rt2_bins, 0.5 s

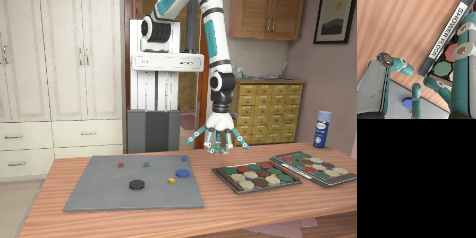R 485 213 61, 0 1 -100, 96 -28 0, 27, tips 0 -21 133, 108 -35 133, 13 17 133, -13 18 133, -113 -36 129. Base. Camera 1347 -52 412, -96 13 -26, 13 99 4

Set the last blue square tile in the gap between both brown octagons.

0 100 54 123 128 127 162 211 128 128 128 130 127 126 128 128 128 128 128 128 128 128 128 128 128 128
